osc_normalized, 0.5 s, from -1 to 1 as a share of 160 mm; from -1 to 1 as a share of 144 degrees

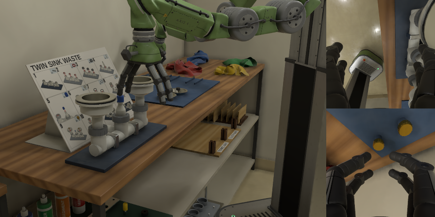R 338 -812 75, 8 -42 -91, 98 19 1, 30, tips 19 -23 146, 18 23 147, -18 23 146, -18 -23 147. L 679 267 207, 0 0 -100, 62 -78 0, 126, tips 18 74 147, 18 -74 147, -18 -74 147, -18 74 147. Base. Camera 938 1257 492, -29 -91 -31, -95 30 0

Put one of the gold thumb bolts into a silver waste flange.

[-0.014, -0.009, -0.162, 0.000, 0.000, 0.000, 0.75, 0.000, 0.048, 0.000, 0.000, -0.039, 0.003, 0.000, -0.052, -0.001, 0.000, 0.049, 0.002, 0.000, 0.000, 0.000, 0.000, 0.000, 0.000, -1.00, 0.000, 0.000, 0.000, 0.000, 0.000, 0.000, 0.000, 0.000, 0.000, 0.000, 0.000, 0.000, 0.000, 0.000, 0.000]
